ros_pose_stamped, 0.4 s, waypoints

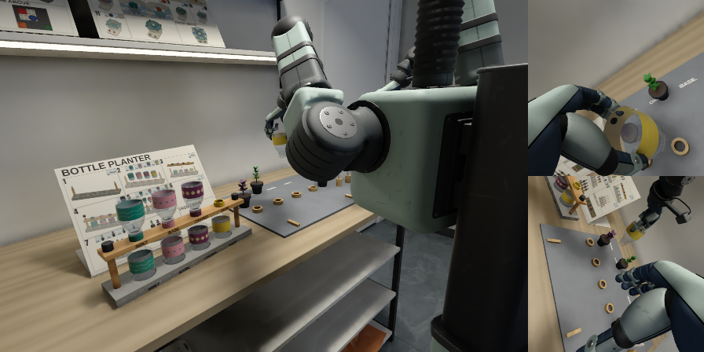R 388 -237 1132, 1 0 -100, 64 76 1, 81, tips 13 -10 103, 18 89 104, 3 90 105, -11 90 102. L 596 26 1080, 3 -13 -99, -85 -53 4, 49, tips 13 -7 105, 20 -69 105, 5 -68 105, -8 -31 53. Base. Camera -284 471 1218, 88 -38 -28, -41 -91 -5
right_pose: {position: {x: 0.3883, y: -0.2371, z: 1.1324}, orientation: {x: 0.343, y: 0.939, z: 0.003, w: 0.003}}
right_gripper: {position: 0.0806}
right_thumb: {thumb_x: 0.0125, thumb_y: -0.0104, thumb_z: 0.1033}
right_index: {index_x: 0.0177, index_y: 0.0890, index_z: 0.1043}
right_middle: {middle_x: 0.0033, middle_y: 0.0896, middle_z: 0.1053}
right_ring: {ring_x: -0.0105, ring_y: 0.0899, ring_z: 0.1022}
left_pose: {position: {x: 0.5958, y: 0.0263, z: 1.0795}, orientation: {x: 0.874, y: -0.481, z: 0.046, w: 0.048}}
left_gripper: {position: 0.0492}
left_thumb: {thumb_x: 0.0127, thumb_y: -0.0065, thumb_z: 0.1047}
left_index: {index_x: 0.0197, index_y: -0.0686, index_z: 0.1052}
left_middle: {middle_x: 0.0051, middle_y: -0.0681, middle_z: 0.1053}
left_ring: {ring_x: -0.0081, ring_y: -0.0306, ring_z: 0.0528}
base: {forward: 0.0000, left: 0.0000, turn_left: 0.000}

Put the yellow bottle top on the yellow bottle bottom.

right_pose: {position: {x: 0.3885, y: -0.2371, z: 1.1323}, orientation: {x: 0.343, y: 0.939, z: 0.002, w: 0.003}}
left_pose: {position: {x: 0.5574, y: 0.0922, z: 1.0720}, orientation: {x: 0.955, y: -0.282, z: 0.070, w: 0.051}}
left_gripper: {position: 0.0342}
left_thumb: {thumb_x: 0.0138, thumb_y: -0.0207, thumb_z: 0.1037}
left_index: {index_x: 0.0190, index_y: -0.0616, index_z: 0.1044}
left_middle: {middle_x: 0.0051, middle_y: -0.0608, middle_z: 0.1041}
left_ring: {ring_x: -0.0082, ring_y: -0.0306, ring_z: 0.0527}
